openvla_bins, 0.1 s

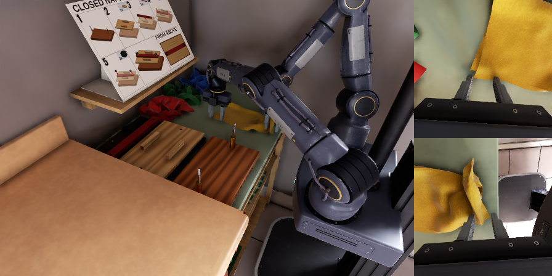R 267 -45 1133, -1 79 61, 89 28 -35, 34. L 41 -96 1210, -1 79 62, 89 28 -35, 41. Base. Camera 680, 1 -79 -61

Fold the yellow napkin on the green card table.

128 130 130 128 128 128 78 128 129 129 128 128 128 96 128 128 128
